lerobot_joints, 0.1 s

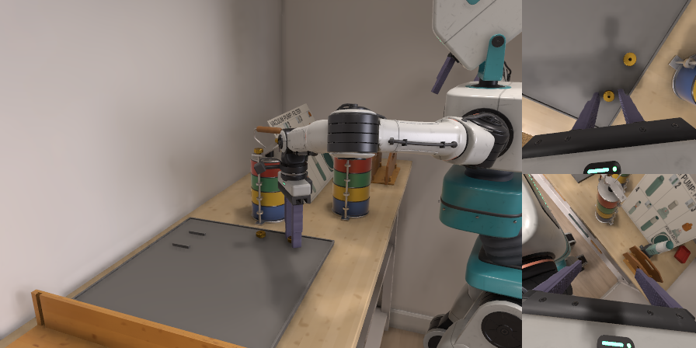R joints 127 76 -46 132 -35 115 26, 198 -265 1198, 34 20 -92, 78 -61 15, 128. L joints 108 59 -118 106 -84 76 91, 442 309 882, 0 0 -100, 73 -69 -1, 45. Torso joints 344. Base. Camera -53 1204 1376, 53 -80 -30, -84 -55 -2
{"right_j1.pos": 126.7, "right_j2.pos": 76.2, "right_j3.pos": -46.0, "right_j4.pos": 132.1, "right_j5.pos": -35.1, "right_j6.pos": 115.1, "right_j7.pos": 26.0, "right_grip.pos": 100, "left_j1.pos": 108.2, "left_j2.pos": 58.6, "left_j3.pos": -118.4, "left_j4.pos": 106.0, "left_j5.pos": -84.4, "left_j6.pos": 75.6, "left_j7.pos": 90.8, "left_grip.pos": 35, "t1.pos": 344.5, "forward.pos": 0.0, "left.pos": 0.0, "turn_left.pos": 0.0}

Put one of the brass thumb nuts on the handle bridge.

{"right_j1.pos": 126.7, "right_j2.pos": 76.2, "right_j3.pos": -46.0, "right_j4.pos": 132.1, "right_j5.pos": -35.1, "right_j6.pos": 115.1, "right_j7.pos": 26.0, "right_grip.pos": 100, "left_j1.pos": 108.2, "left_j2.pos": 58.6, "left_j3.pos": -118.4, "left_j4.pos": 106.0, "left_j5.pos": -84.4, "left_j6.pos": 75.6, "left_j7.pos": 90.8, "left_grip.pos": 4, "t1.pos": 344.5, "forward.pos": 0.0, "left.pos": 0.0, "turn_left.pos": 0.0}
